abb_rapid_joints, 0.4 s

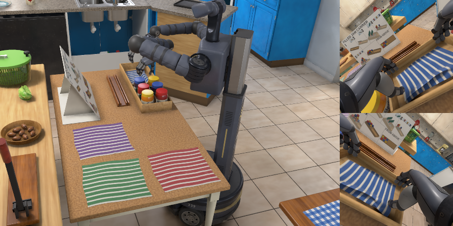R joints 84 57 -85 106 85 -47 10, 559 -164 93, 3 14 -99, 75 65 12, 54, tips 15 12 125, 21 81 125, 4 81 126, -13 81 122, -28 84 110. L joints 105 2 -105 112 70 -105 145, 446 -23 92, 15 0 -99, -80 -59 -12, 53, tips 15 -13 125, 21 -81 125, 4 -81 126, -13 -82 122, -28 -84 110. Torso joints 586. Base. Camera -332 1830 1035, 26 -81 -52, -94 -34 5
T_ROB_R: MoveAbsJ [84.0,57.1,-84.9,106.2,84.9,-46.8,10.0], vmax, fine, tool0;
T_ROB_R: g_MoveTo 53.8;
T_ROB_R: Set_thumb [15.1,12.3,124.5];
T_ROB_R: Set_index [21.2,81.3,125.5];
T_ROB_R: Set_middle [4.2,80.9,125.5];
T_ROB_R: Set_ring [-12.6,81.4,121.5];
T_ROB_R: Set_little [-27.7,84.3,109.6];
T_ROB_L: MoveAbsJ [104.7,1.8,-104.5,111.8,69.8,-105.4,145.4], vmax, fine, tool0;
T_ROB_L: g_MoveTo 53.4;
T_ROB_L: Set_thumb [14.6,-12.8,124.7];
T_ROB_L: Set_index [21.3,-81.3,125.3];
T_ROB_L: Set_middle [4.1,-81.0,125.6];
T_ROB_L: Set_ring [-12.6,-81.9,121.7];
T_ROB_L: Set_little [-28.0,-83.7,109.6];
Set_torso [585.8];
Set_base [0.0,0.0,0.0];

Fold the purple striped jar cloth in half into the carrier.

T_ROB_R: MoveAbsJ [92.2,53.5,-84.3,102.3,91.6,-57.5,9.2], vmax, fine, tool0;
T_ROB_R: g_MoveTo 65.8;
T_ROB_R: Set_thumb [15.0,6.3,124.6];
T_ROB_R: Set_index [21.2,86.4,125.5];
T_ROB_R: Set_middle [4.2,87.4,125.5];
T_ROB_R: Set_ring [-12.6,88.0,121.5];
T_ROB_R: Set_little [-27.9,89.7,108.6];
T_ROB_L: MoveAbsJ [111.9,5.9,-100.2,110.9,78.7,-102.0,139.1], vmax, fine, tool0;
T_ROB_L: g_MoveTo 65.7;
T_ROB_L: Set_thumb [14.6,-6.3,124.7];
T_ROB_L: Set_index [21.3,-86.4,125.3];
T_ROB_L: Set_middle [4.1,-87.5,125.6];
T_ROB_L: Set_ring [-12.6,-87.0,121.7];
T_ROB_L: Set_little [-27.1,-89.4,108.6];
